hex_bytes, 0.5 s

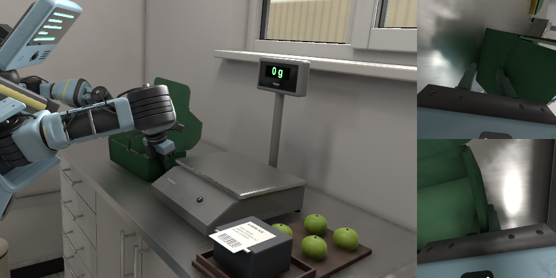R -121 437 1237, 21 94 26, 68 5 -73, 9. L -308 387 1444, 52 65 -56, 45 -76 -47, 43. Base. Camera 464, 1 25 97, 100 -5 0

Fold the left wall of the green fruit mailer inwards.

7F87F780A7867FA7D1FFF80099C8FC94C8057FC9AA800800800
